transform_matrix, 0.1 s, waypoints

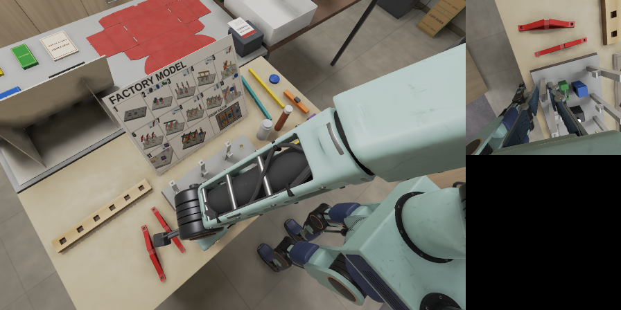R 341 378 119, -1 -1 -100, 100 1 -1, 24. Base. Camera 295 400 741, 24 -32 -92, -63 -77 10
matrix: -0.008 1.000 -0.009 0.341 1.000 0.007 -0.013 0.378 -0.013 -0.009 -1.000 0.119; gripper: 0.024
base: 0.000 0.000 0.000

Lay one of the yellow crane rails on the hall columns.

matrix: 0.004 1.000 -0.010 0.341 1.000 -0.004 -0.015 0.378 -0.015 -0.010 -1.000 0.134
